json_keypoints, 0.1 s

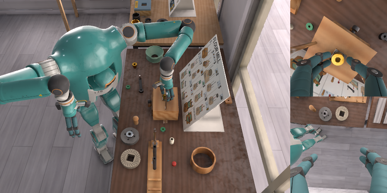R 383 -254 347, 1 2 -100, 84 -55 -1, 107, tips 0 -63 145, 12 62 147, -12 62 146. L 381 239 118, 3 -3 -100, -98 18 -4, 38, tips 0 28 145, 12 -27 146, -12 -27 146. Base. Camera 1019 -359 1221, -50 36 -79, 62 78 -3
{"right": {"points": [382.8, -256.4, 467.0, 330.1, -219.2, 347.4, 436.7, -289.0, 346.6], "thumb": [0.0, -62.8, 145.0], "index": [11.5, 61.9, 147.0], "middle": [-11.5, 61.5, 146.3]}, "left": {"points": [377.8, 243.2, 238.2, 352.9, 244.6, 117.2, 409.9, 233.9, 119.3], "thumb": [0.0, 28.1, 144.8], "index": [11.5, -27.0, 146.2], "middle": [-11.5, -27.1, 146.3]}, "base": [0.0, 0.0, 0.000]}

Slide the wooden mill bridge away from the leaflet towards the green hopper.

{"right": {"points": [382.8, -256.4, 466.9, 330.1, -219.2, 347.4, 436.7, -289.1, 346.6], "index": [11.5, 62.2, 146.9], "middle": [-11.5, 61.6, 146.2]}, "left": {"points": [377.8, 243.2, 238.2, 350.8, 244.9, 117.3, 412.0, 233.5, 119.5], "thumb": [0.0, 29.7, 144.7], "index": [11.5, -29.1, 146.1], "middle": [-11.5, -28.9, 146.2]}, "base": [0.1, 0.1, 0.000]}
